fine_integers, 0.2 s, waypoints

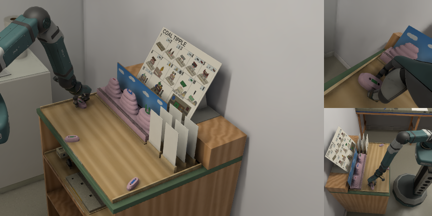R 538 385 26, -6 24 -97, 94 33 2, 19, tips 15 23 124, 16 69 125, 6 45 63. Camera -8 -1338 1161, 42 73 -54, 89 -46 7
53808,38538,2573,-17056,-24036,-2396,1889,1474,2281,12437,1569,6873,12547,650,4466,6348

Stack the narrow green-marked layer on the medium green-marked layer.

54503,37394,5408,-17173,-24037,-2407,340,1675,3881,12087,1765,5165,12096,650,4465,6249
